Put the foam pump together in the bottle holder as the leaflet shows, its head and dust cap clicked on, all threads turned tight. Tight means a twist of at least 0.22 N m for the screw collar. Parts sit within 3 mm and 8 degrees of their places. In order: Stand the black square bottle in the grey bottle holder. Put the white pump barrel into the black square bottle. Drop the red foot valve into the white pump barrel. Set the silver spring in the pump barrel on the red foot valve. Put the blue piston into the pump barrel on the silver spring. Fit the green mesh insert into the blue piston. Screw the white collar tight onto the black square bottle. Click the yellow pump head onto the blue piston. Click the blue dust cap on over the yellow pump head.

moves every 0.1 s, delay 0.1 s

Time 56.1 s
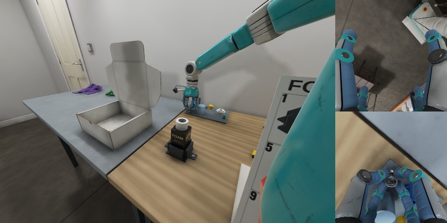C525 R531568398500600500562500579017t500485624i515500624m500516624r484500624e570478348 L391480218500600500569500572126t500573623i573500623m500427623r427500623e381460154 E454526

Rt500509496i489500494m500488494r510500494
hold
Ri490500495r509500496
R501497499
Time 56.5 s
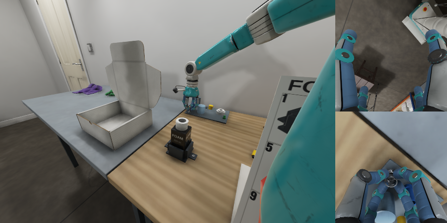C525 R531568398500600500562500579015t500486623i514500623m500515623r485500623e570478348 L391480218500600500569500572126t500573623i573500623m500427623r427500623e381460154 E454526

R501489499
R500479499
R500470492
R500465482
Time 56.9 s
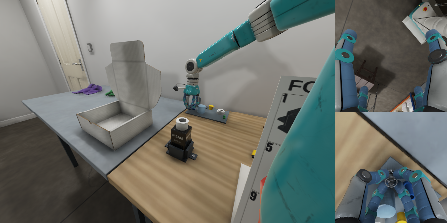C525 R531562397500600500562500579015t500486623i514500623m500515623r485500623e573473348 L391480218500600500569500572126t500573623i573500623m500427623r427500623e382460154 E454526

R499467469
R498472457
R498478450
R498483448
